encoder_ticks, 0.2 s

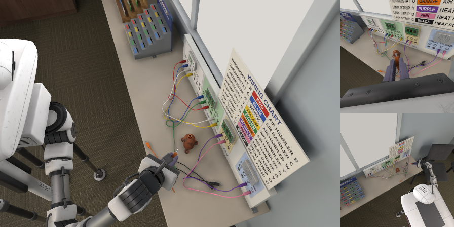R joints 89 78 -49 109 -62 85 -25, 651 -178 1105, 50 62 -60, 78 -63 0, 11. Torso joints 570. Base. Camera 609 -462 1850, 6 52 -85, 99 -12 0
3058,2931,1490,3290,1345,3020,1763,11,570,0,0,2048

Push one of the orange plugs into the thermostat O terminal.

3054,2988,1521,3237,1333,2999,1814,0,570,0,0,2048
